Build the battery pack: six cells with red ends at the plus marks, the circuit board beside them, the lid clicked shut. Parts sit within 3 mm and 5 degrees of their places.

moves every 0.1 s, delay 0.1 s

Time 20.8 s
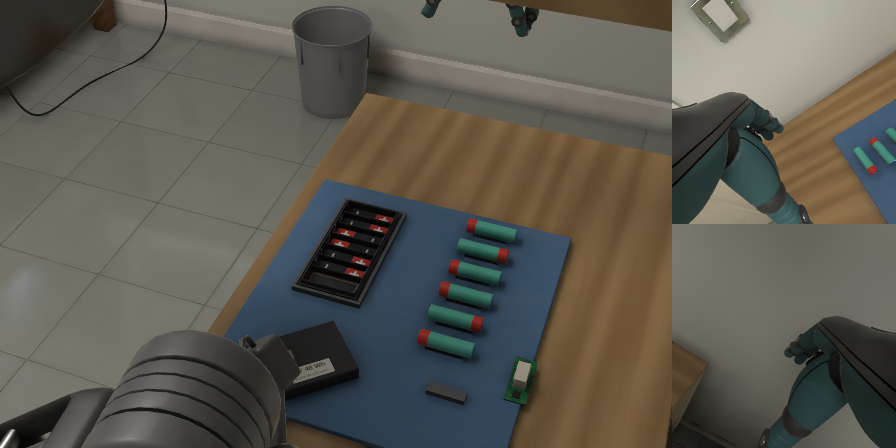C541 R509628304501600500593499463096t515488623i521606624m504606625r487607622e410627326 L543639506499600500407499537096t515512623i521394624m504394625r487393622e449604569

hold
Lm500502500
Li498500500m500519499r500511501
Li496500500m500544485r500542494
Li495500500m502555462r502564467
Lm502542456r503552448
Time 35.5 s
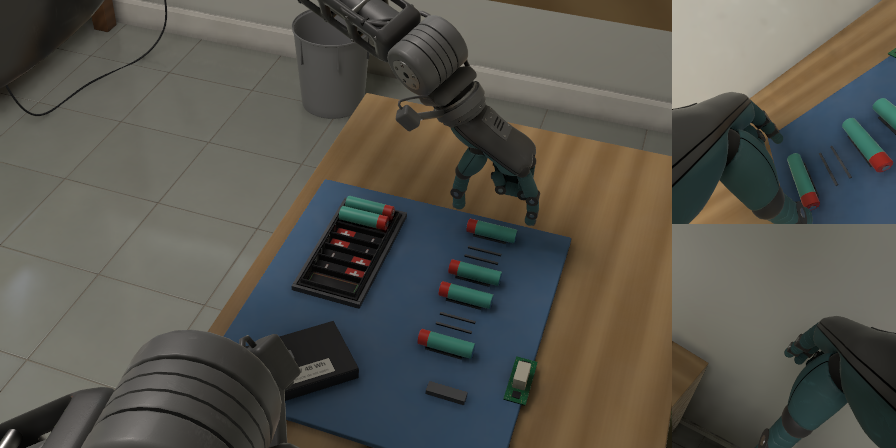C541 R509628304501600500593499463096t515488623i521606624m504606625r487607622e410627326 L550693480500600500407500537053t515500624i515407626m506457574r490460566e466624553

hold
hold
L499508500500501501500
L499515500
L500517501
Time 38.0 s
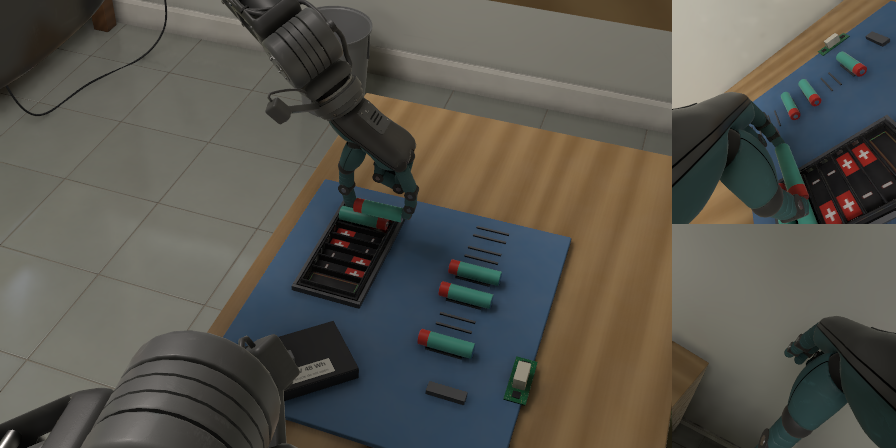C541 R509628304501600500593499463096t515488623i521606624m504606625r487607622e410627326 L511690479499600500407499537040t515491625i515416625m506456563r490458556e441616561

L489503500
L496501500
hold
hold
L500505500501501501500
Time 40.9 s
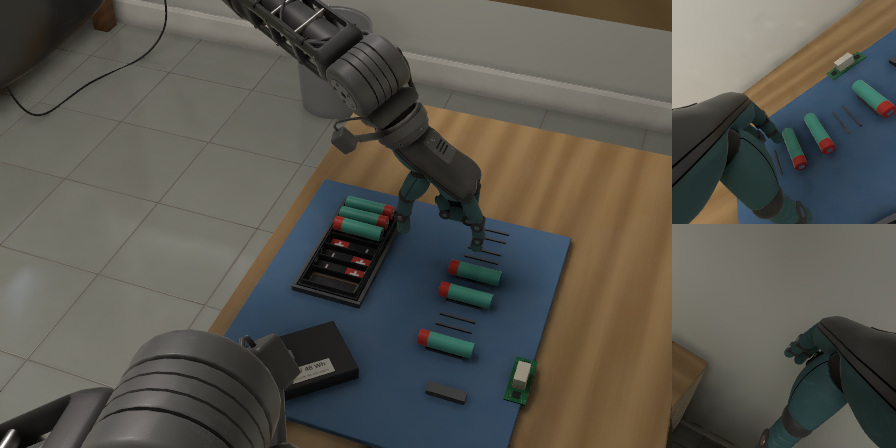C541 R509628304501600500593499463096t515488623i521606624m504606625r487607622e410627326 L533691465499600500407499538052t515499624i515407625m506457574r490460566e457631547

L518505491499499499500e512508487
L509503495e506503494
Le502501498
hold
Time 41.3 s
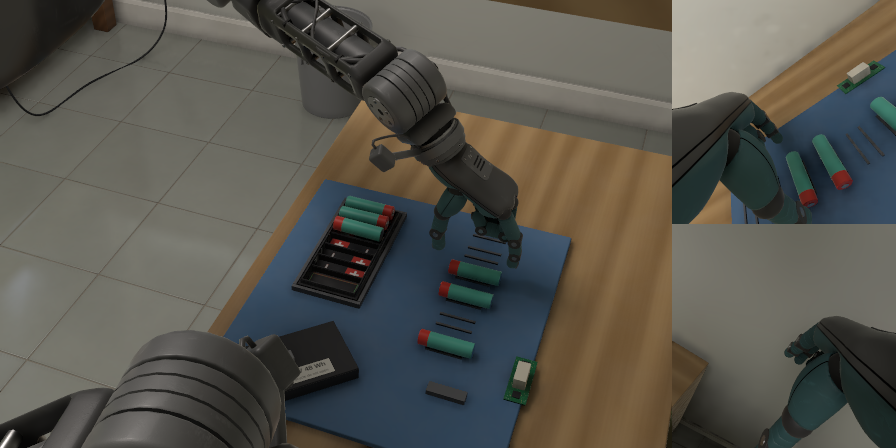C541 R509628304501600500593499463096t515488623i521606624m504606625r487607622e410627326 L542693460499600500407499537052t515499624i515407625m506457574r490460566e463634541

hold
L500507501
L500514501
L500517500500501500500
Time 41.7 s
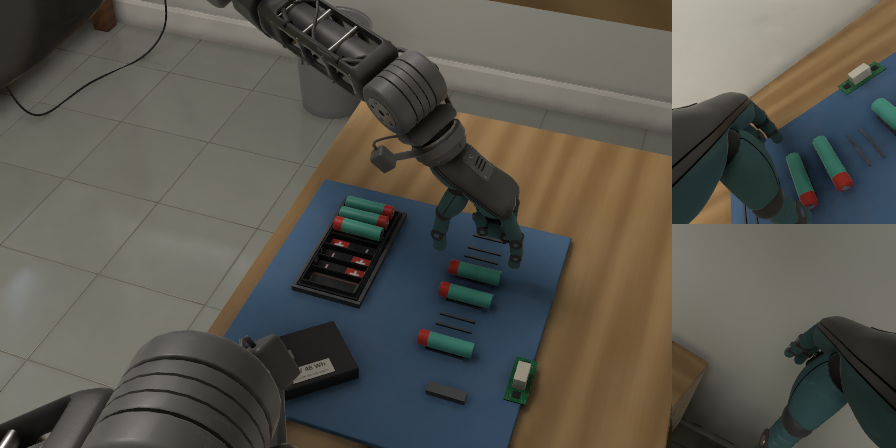C541 R509628304501600500593499463096t515488623i521606624m504606625r487607622e410627326 L542694460500600500407500537052t515499624i515407625m506457574r490460566e463634541

L500514500t500495500i500506500
L500509500t500489500i500512500
L500505500t500489500i500512500
Lt501500500i500501500
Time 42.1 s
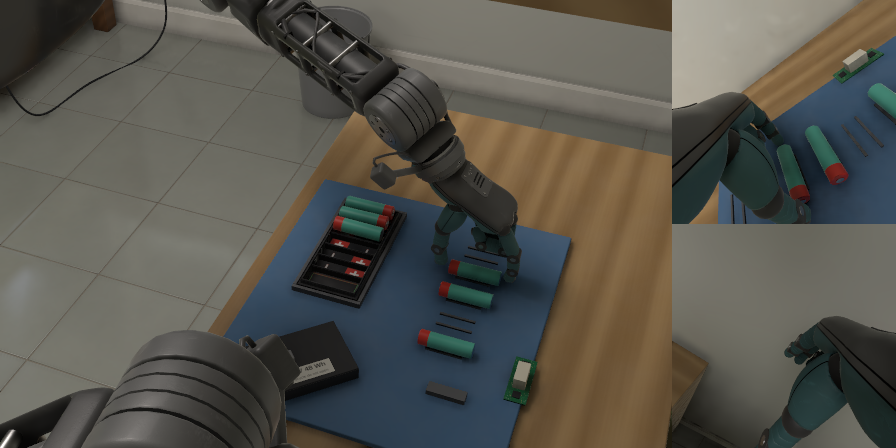C541 R509628304501600500593499463096t515488623i521606624m504606625r487607622e410627326 L542699461500600500408500538045t515495625i515413625m506457574r490460566e463635540

L500501500t501497500i501504500r500500499
Lt501490500i501510500m500500497r500500497
Lt500484499i501515499
L500499500m500500497r500500497
L499493500t500483499i501517499m500500497r500500497
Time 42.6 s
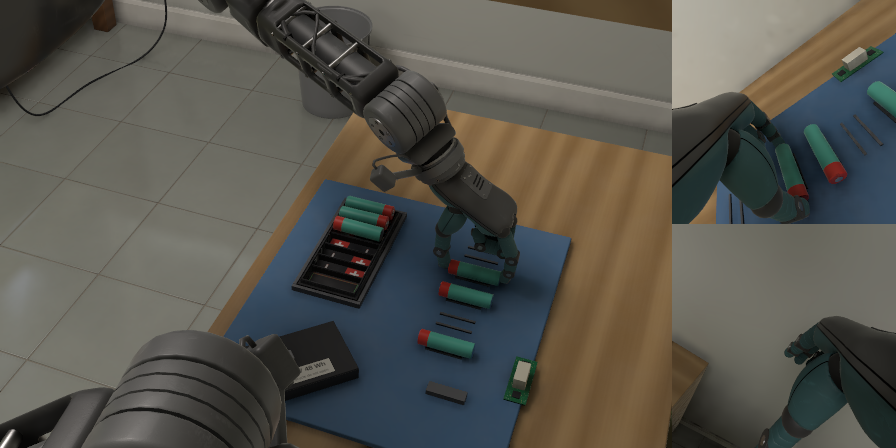C541 R509628304501600500593499463096t515488623i521606624m504606625r487607622e410627326 L542700461500600500408500538040t515491625i515416625m506457571r490460563e463635539

L498485501m500500497
L489478504m500500497r500500497
L477477508m500500497r500499497
L463482513
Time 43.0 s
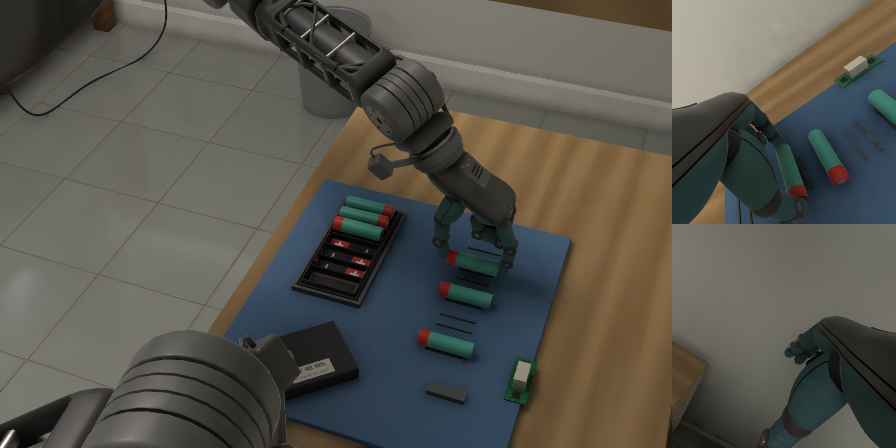C541 R509628304501600500593499463096t515488623i521606624m504606625r487607622e410627326 L540695461500600500408500538039t514491625i515417626m506457568r490460560e462634542

L454488515501500501500t502483498i501516498m500500497r500499498
L451495517
L451499516
L455502515m500499498r500499499
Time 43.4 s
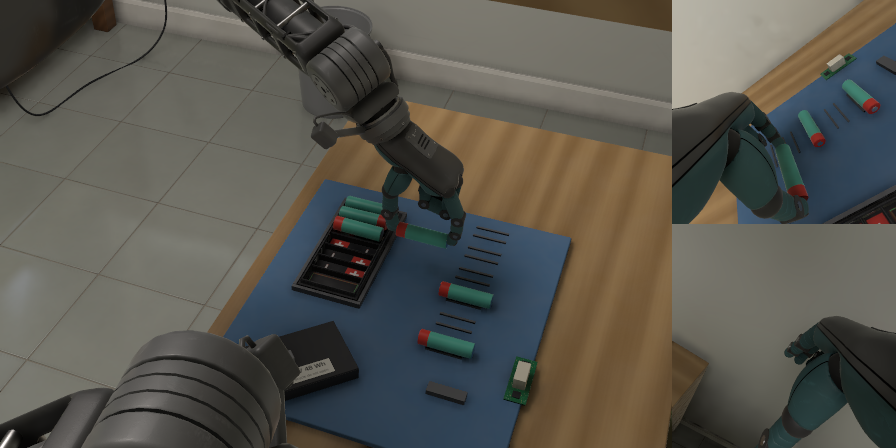C541 R509628304501600500593499463096t515488623i521606624m504606625r487607622e410627326 L523689467499600500407499538039t515491624i515417625m506457565r490459557e450627551

L460504513e470479514
L470506510e478484510
L479505507e484489505
L490503504e491495502
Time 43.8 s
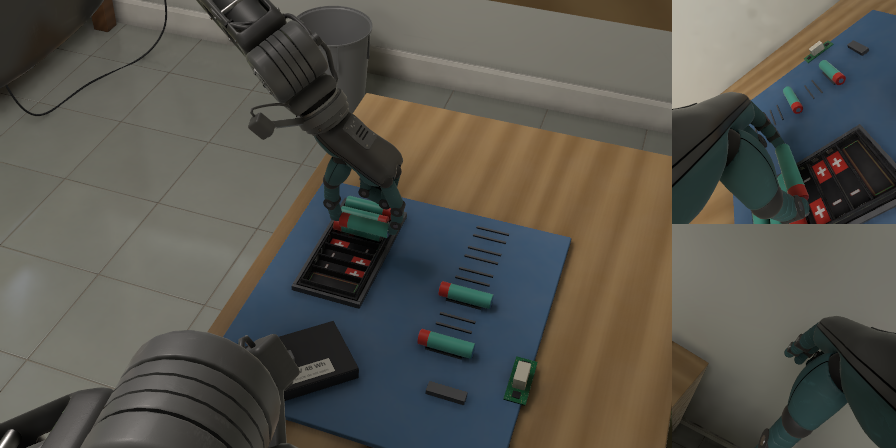C541 R509628304501600500593499463096t515488623i521606624m504606625r487607622e410627326 L507690473499600500407499538040t515491624i515417625m506456563r490458556e438619557

L496501501e497498501
Le501500500
hold
L501501500
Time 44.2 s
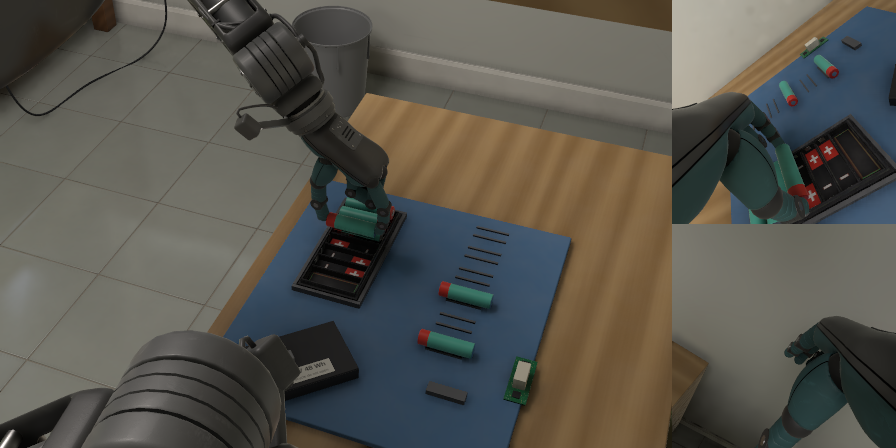C541 R509628304501600500593499463096t515488623i521606624m504606625r487607622e410627326 L504691474499600500407499538040t515491624i515417625m506456563r490458556e435618558

L501505500
L500510500
L500512500t500483499m500499500r500499499
L500511500
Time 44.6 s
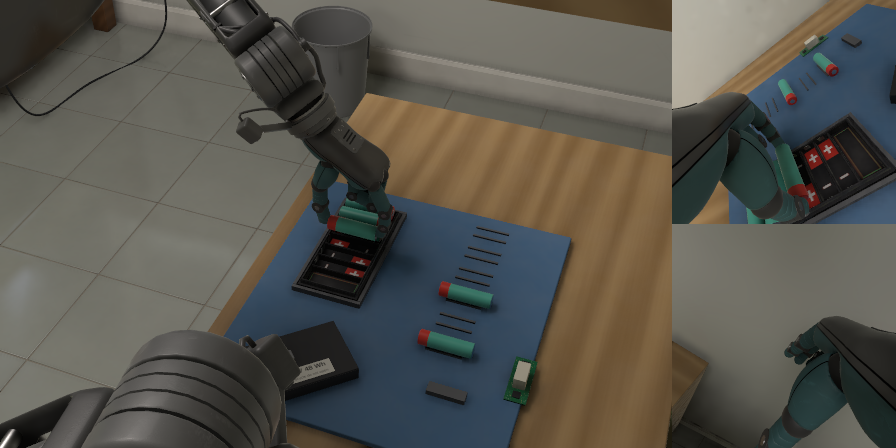C541 R509628304501600500593499463096t515488623i521606624m504606625r487607622e410627326 L504693474499600500407499538040t515491624i515417625m506456563r490458556e435618557

L501508500
L500506500t500487499i501512499
L500504500t500496500i500504500
L500503500t500501500i500499500
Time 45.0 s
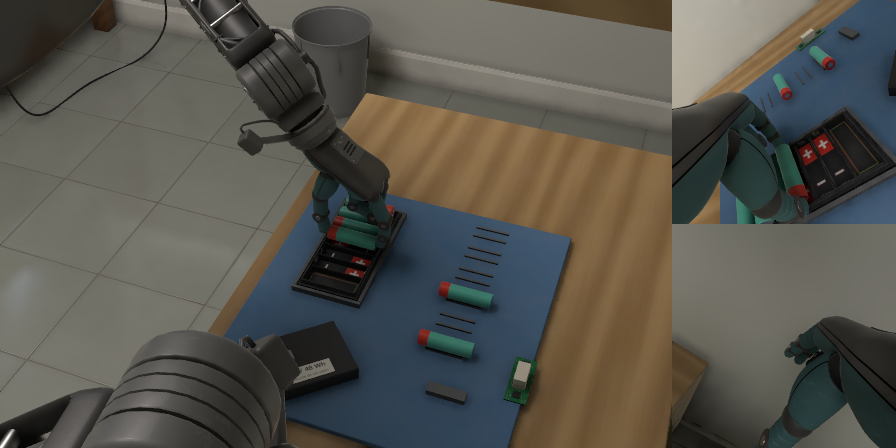C541 R509628304501600500593499463096t515488623i521606624m504606625r487607622e410627326 L504697474499600500407499538041t515491624i515417625m506455563r490457555e435620556

Lt500503500i500497500
Lt500505500i500495500
Lt500508500i500491500m500501505r500502505
Lt500506500i500493500m500502507r500503506
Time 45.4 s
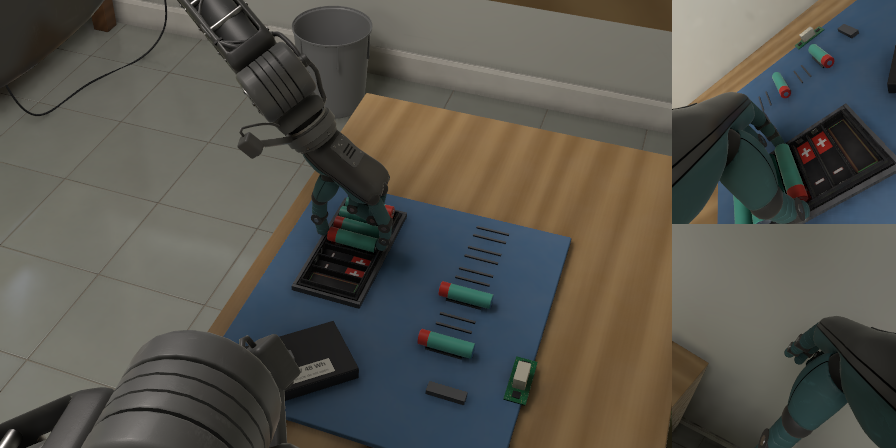C541 R509628304501600500593499463096t515488623i521606624m504606625r487607622e410627326 L504698474499600500407499538045t514495624i515413625m506455563r490457555e435620556

Lt500502500i500497500m500502507r500502508
L500499500t501500500m500500506r500501506
L500492500m500500505
L502486499r500500502
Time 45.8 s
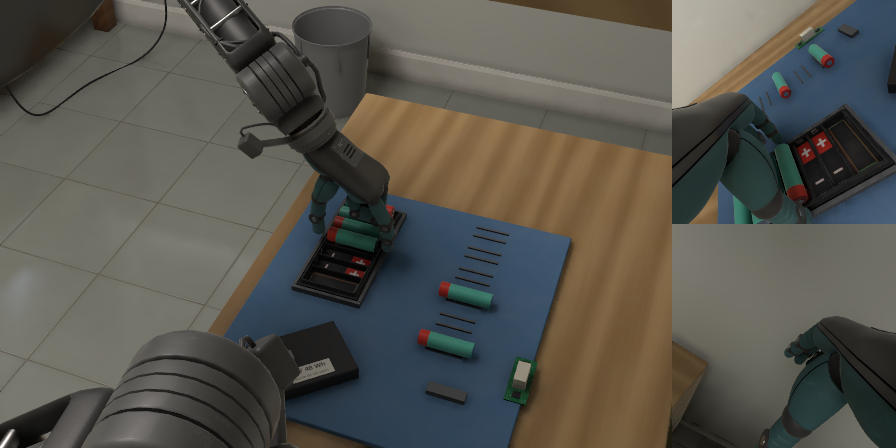C541 R509628304501600500593499463096t515488623i521606624m504606625r487607622e410627326 L504698474499600500407499538053t515500624i515407625m506457571r490460564e435620556

L512483493
L523484485
L535488477
L541494473
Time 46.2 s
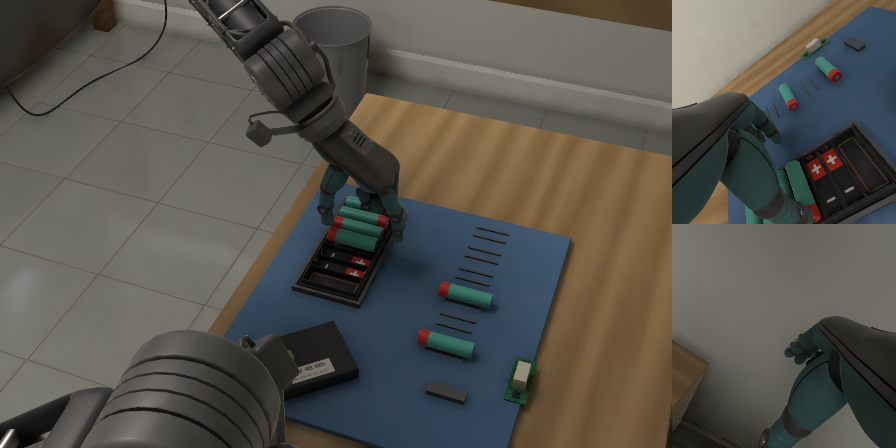C541 R509628304501600500593499463096t515488623i521606624m504606625r487607622e410627326 L509691471499600500407499538053t515500624i515407625m506457574r490460566e439622555

L543499471
L543502471
L540504473499499499500e532521470
L535505476
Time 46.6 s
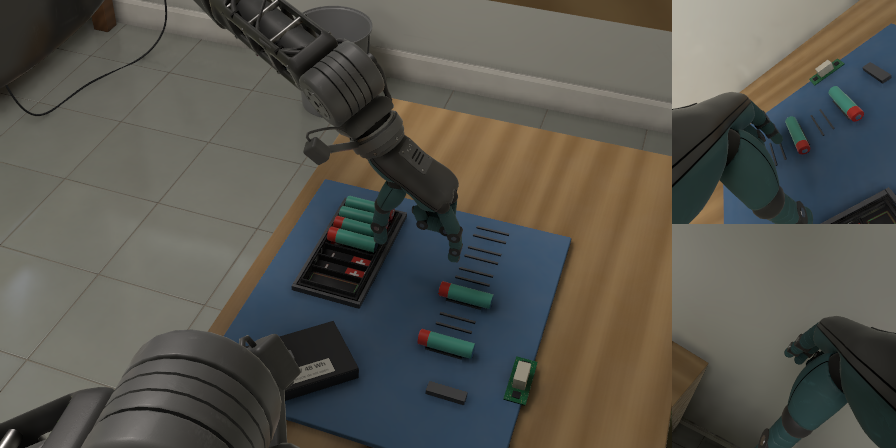C541 R509628304501600500593499463096t515488623i521606624m504606625r487607622e410627326 L526691459499600501408499538053t515500624i515407625m506457574r490460566e452633544

L526506483
L518505488
L508503494
L503501498500500500500
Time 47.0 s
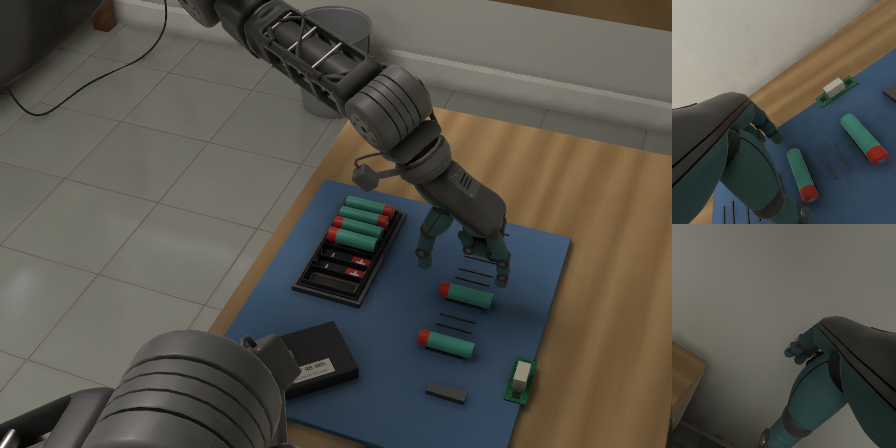C541 R509628304501600500593499463096t515488623i521606624m504606625r487607622e410627326 L537693451500600500407500537053t515500624i515407625m506457574r490460566e461639534

hold
hold
L500506500
L500513500
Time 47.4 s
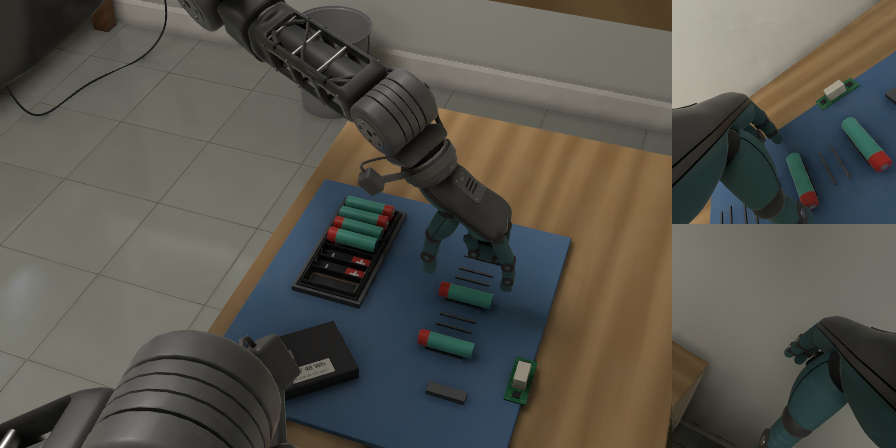C541 R509628304501600500593499463096t515488623i521606624m504606625r487607622e410627326 L538693451499600500407500537053t515500624i515407625m506457574r490460566e462639533

L499516500
L499514500t500494500i501506500
L500509500t500488500i501512500
L500505500i500512500
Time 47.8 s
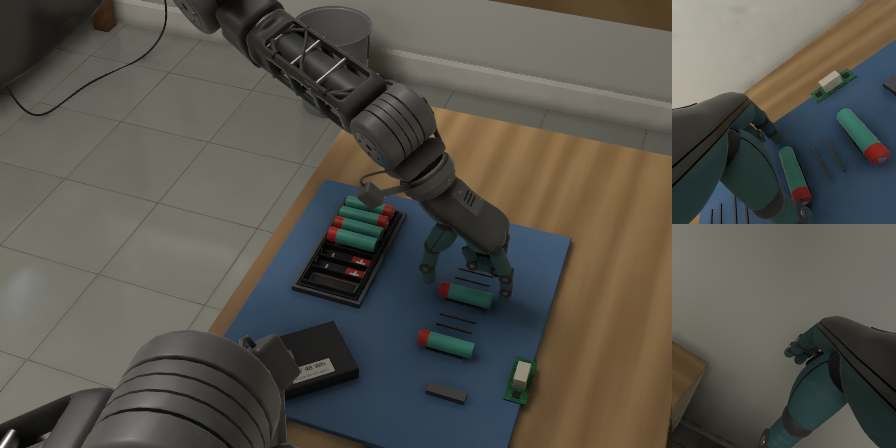C541 R509628304501600500593499463096t515488623i521606624m504606625r487607622e410627326 L538698451500600500407500537051t515499624i515409625m506457574r490460566e461640532

Lt500499500i500501500
Lt500495500i500505500m500500499r500500499
Lt500489500i501511500m500500497r500500497
Lt500485499i501515499
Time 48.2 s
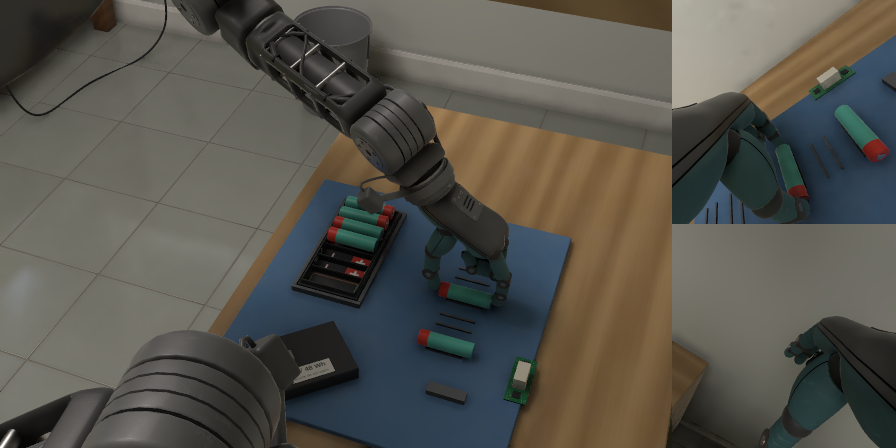C541 R509628304501600500593499463096t515488623i521606624m504606625r487607622e410627326 L538700451500600500407500537041t515492624i515415625m506457574r490460565e461640532

L500499500m500500497r500500497
L500493500500501500500t501483498i501516498m500500497r500500497
L499485501500503500500i501517498m500500497
L494480503500514500500m500500497r500500497
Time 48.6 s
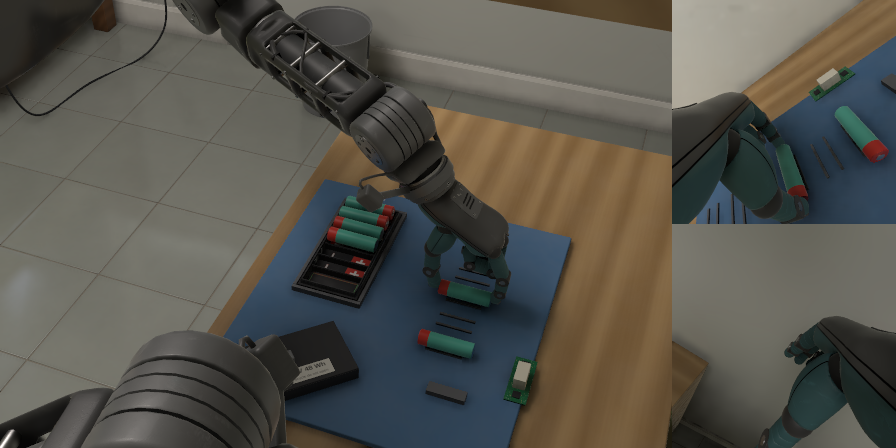C541 R509628304501600500593499463096t515488623i521606624m504606625r487607622e410627326 L538698451500600500408500538039t515491624i515417625m506457569r490460561e461640532

L488482506500527500500m500500497r500499497
L485486508500538500500
L484490508500543500500m500500497r500499498
L483493507500544500500
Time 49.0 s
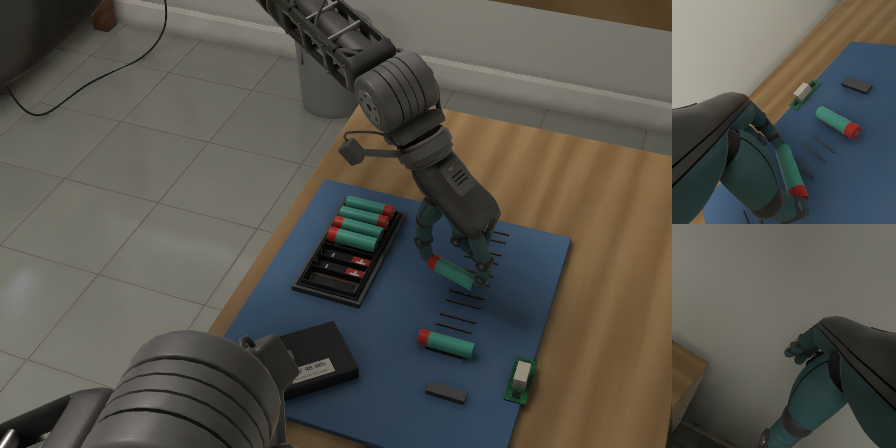C541 R509628304501600500593499463096t515488623i521606624m504606625r487607622e410627326 L533691453500600500430500571039t515491624i515417625m506457566r490459558e469630545

L483495508500544500500
L483497509500544501500m500499498r500499499
L484497509500544501500
L483498509500544500500e518488499
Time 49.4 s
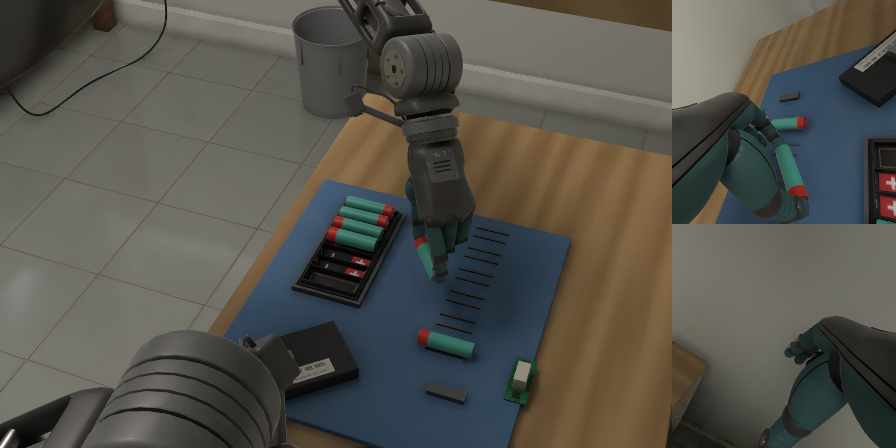C541 R509628304501600500593499463096t515488623i521606624m504606625r487607622e410627326 L526690457500600501484499599040t515491624i515417625m506456563r490458557e485613556

L482499508500545500500
L482500508500545501500
L483499507500545501500
L483500508500544501500
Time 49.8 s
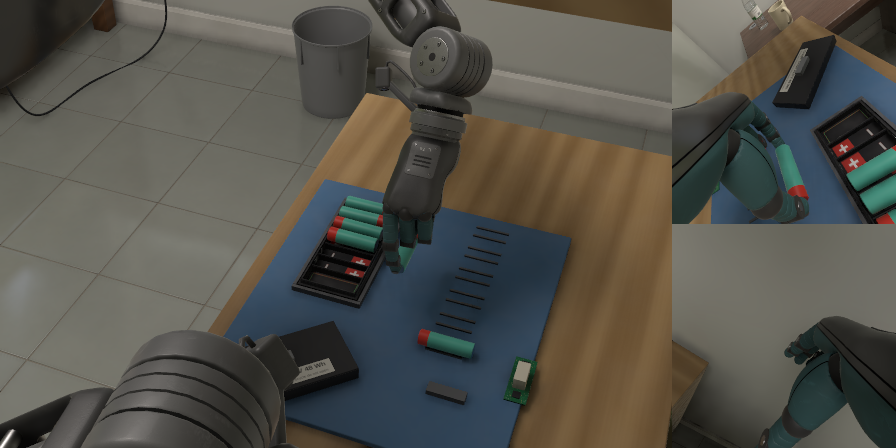C541 R509628304501600500593499463096t515488623i521606624m504606625r487607622e410627326 L519689461501600501546499589040t515491624i515417625m506456563r490457556e491610554

L482501508500544500500
L482502508501544500500
L482502508501545500500
L483502508501544500500
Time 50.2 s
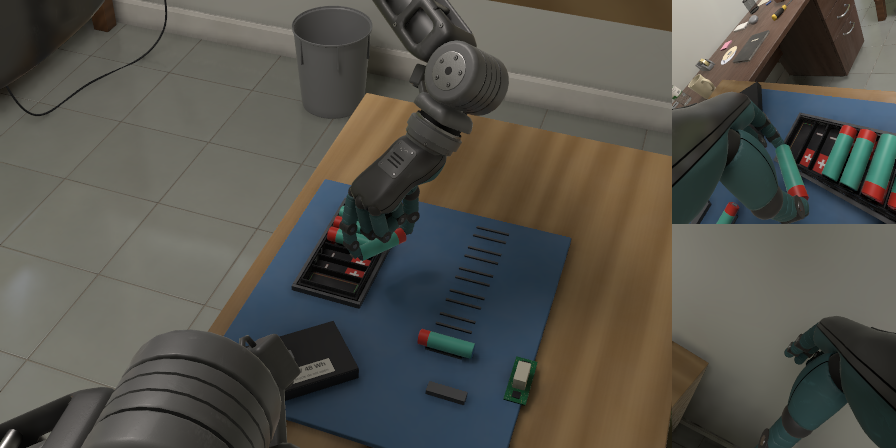C541 R509628304501600500593499463096t515488623i521606624m504606625r487607622e410627326 L513689464501600500585499552040t515491624i515417625m506456563r490457556e496613548

L484503508501543500500
L484503508501541500500
L486503507500537500500
L489503505500529500500
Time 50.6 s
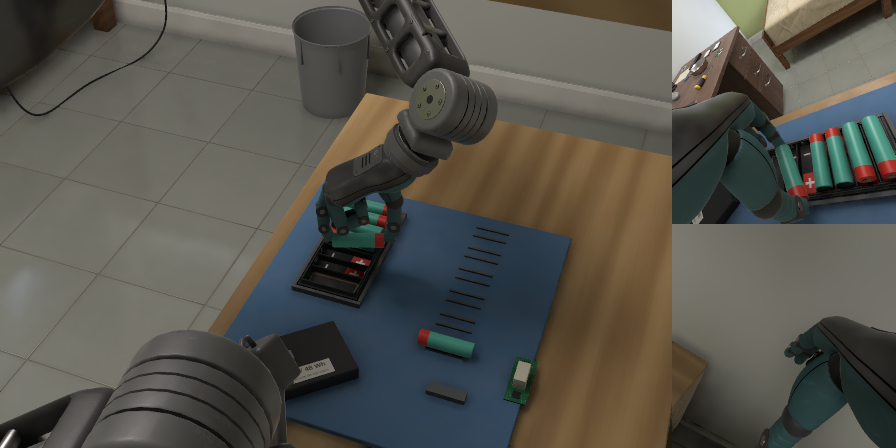C541 R509628304501600500593499463096t515488623i521606624m504606625r487607622e410627326 L505691468501600500599499487040t515491624i515417625m506456563r490457556e500616540

L492502503501520500500
L496501502501510500500
Lt500483499m500499500r500499499
hold
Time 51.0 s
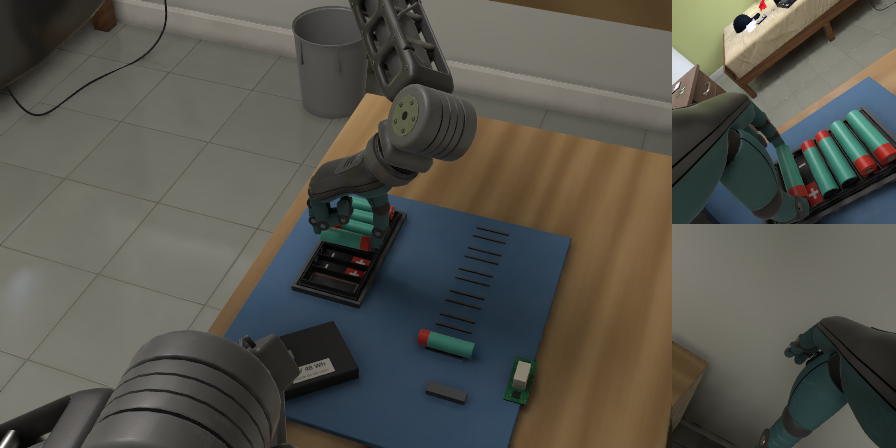C541 R509628304501600500593499463096t515488623i521606624m504606625r487607622e410627326 L502691469501600500593499463040t515491624i515417625m506456563r490457556e502617537

hold
L500505501
L500510502
L499512502
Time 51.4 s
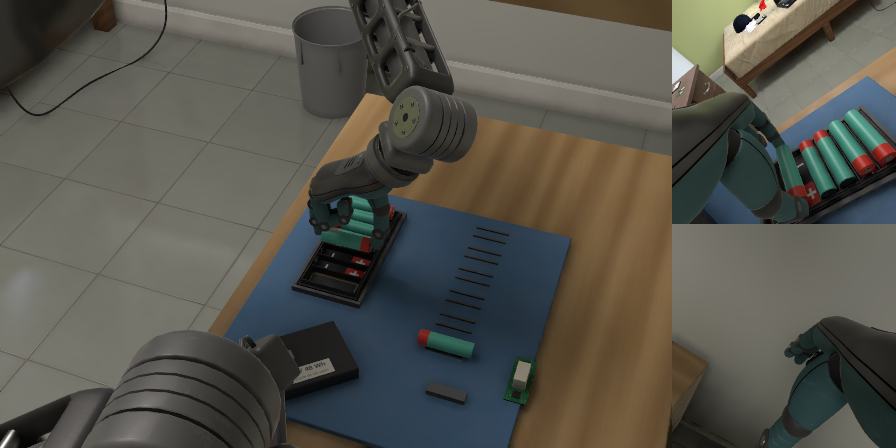C541 R509628304501600500593499463096t515488623i521606624m504606625r487607622e410627326 L503693469500600500593500463040t515491624i515417625m506455563r490457555e502617537

L499510501
L500508501
L501506501t500487499i501512499
L500504500t500496500i500504500
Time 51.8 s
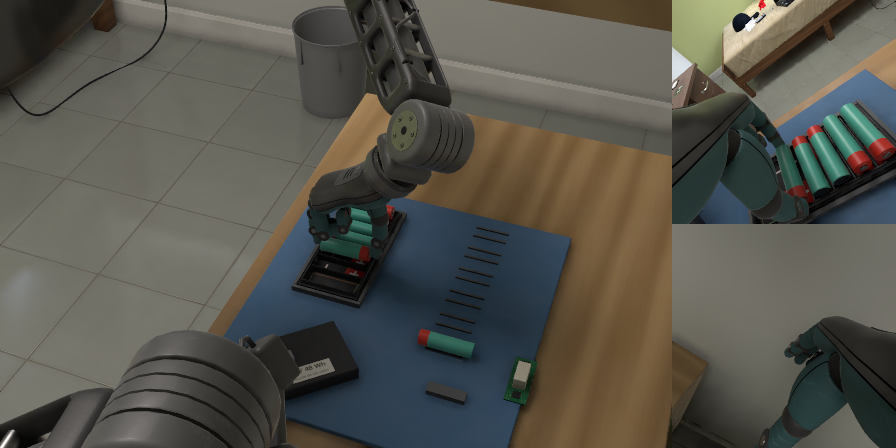C541 R509628304501600500593499463096t515488623i521606624m504606625r487607622e410627326 L502697470500600500593500463041t515491624i515417625m506455563r490457555e501618537

L500502500t500501500i500499500
Lt500503500i500497500
L500501500t500505500i500495500
Lt500508500i500491500m500501505r500502504
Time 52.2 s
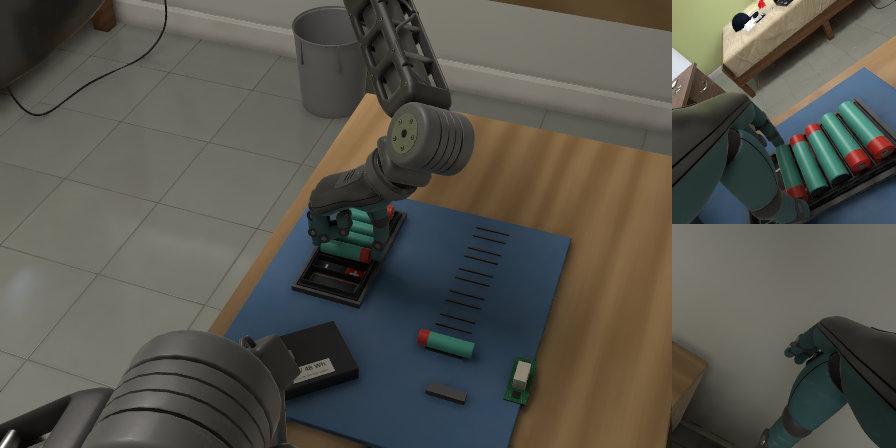C541 R509628304501600500593499463096t515488623i521606624m504606625r487607622e410627326 L502697470500600500593500463044t515494624i515414625m506455563r490457555e501619536

Lt500505500i500493500m500502507r500503506
Li500497500m500502507r500502507
L500498500m500500506r500501506
L500491500m500500505r500500505
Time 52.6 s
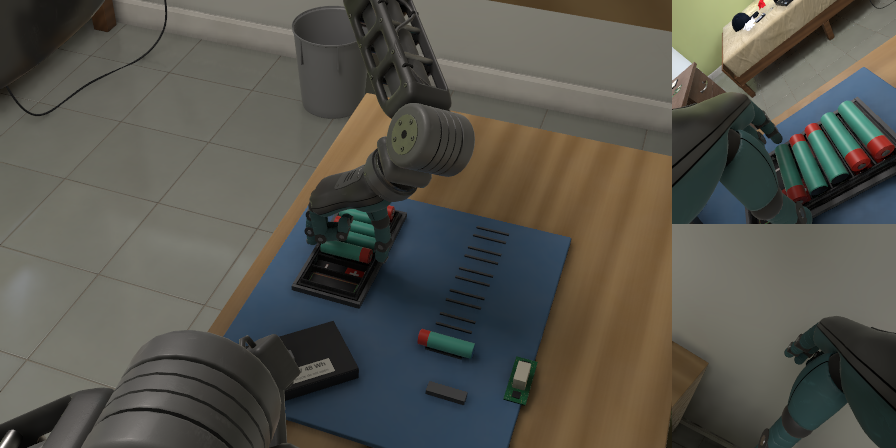C541 R509628304501600500593499463096t515488623i521606624m504606625r487607622e410627326 L502697470500600500593500463052t514499624i515407625m506457570r490459562e501619536

L502484498
L511481486
L522483472
L530489460
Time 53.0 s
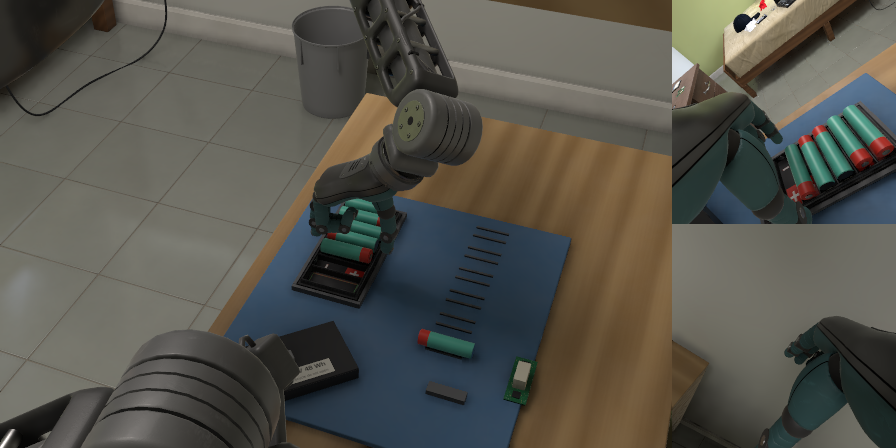C541 R509628304501600500593499463096t515488623i521606624m504606625r487607622e410627326 L505691467501600500593499463052t514499624i515407625m506457574r490459566e502618536

L534495456
L535500454
L535502455500500500500
L533504457
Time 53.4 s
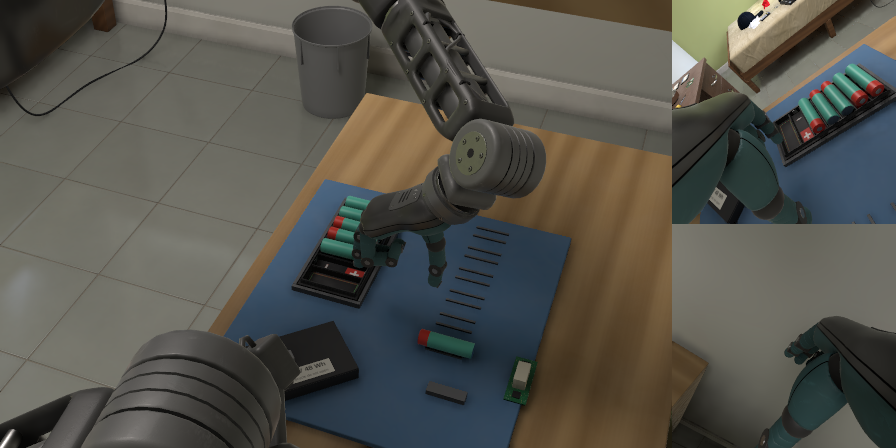C541 R509628304501600500593499463096t515488623i521606624m504606625r487607622e410627326 L519690448500600500593500463052t514499624i515407625m506457574r490459566e509621518

L530506461500500500500
L523507470
L515506480500500500500
L507504491
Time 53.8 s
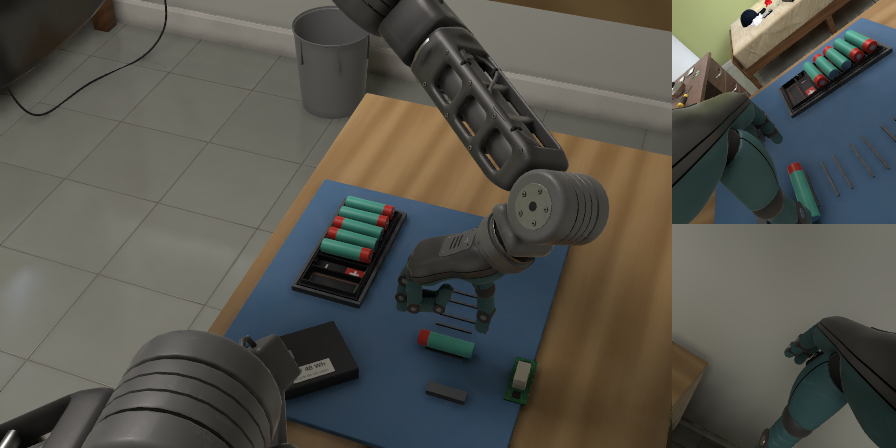C541 R509628304501600500593499463096t515488623i521606624m504606625r487607622e410627326 L529692434499600501593501463052t514499624i515407625m506457574r490459566e513621497

hold
hold
L500500501
L500501500
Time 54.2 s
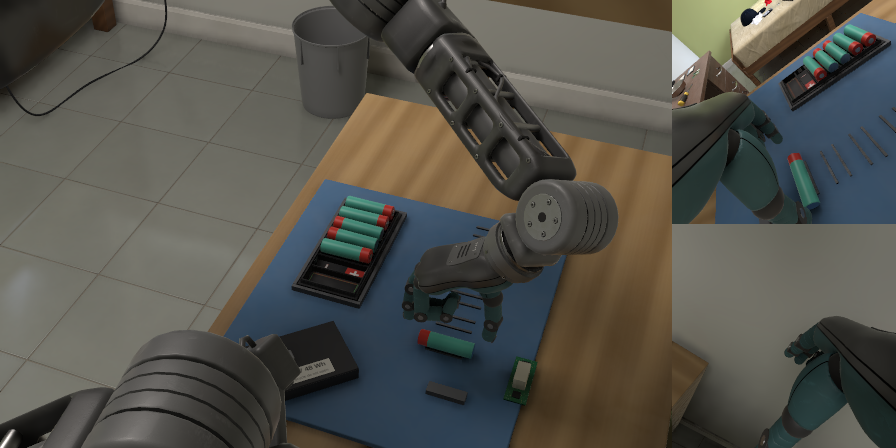C541 R509628304501600500593499463096t515488623i521606624m504606625r487607622e410627326 L531693432499600501593501463052t514499624i515407625m506457574r490459566e513621493

L500507500500501500500
L500514501
L500516501
L500514500t500494500i500506500
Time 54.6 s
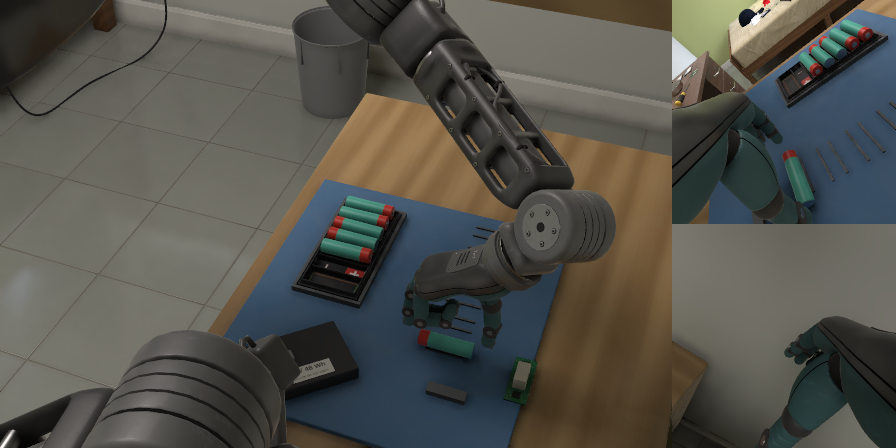C541 R509628304501600500593499463096t515488623i521606624m504606625r487607622e410627326 L531695432499600501593501462052t514499624i515407625m506457574r490459566e513621492

L500509499t500488500i500512500
L500505500t500488500i500512500
L500502500t501498500i501502500
Lt501495500i501505500m500500499r500500499
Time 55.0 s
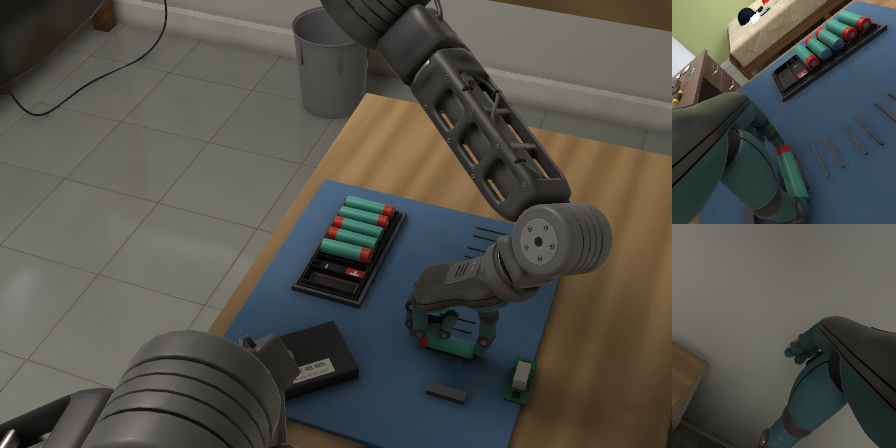C541 R509628304501600500593499463096t515488623i521606624m504606625r487607622e410627326 L531700432499600501593501462041t514492624i514415625m506457574r490459566e512622491

Lt501489500i501511500m500500497r500500497
Lt500485499i501515499
L500499500m500500497r500500497
L500492500t500483499i501517499m500500497r500500497
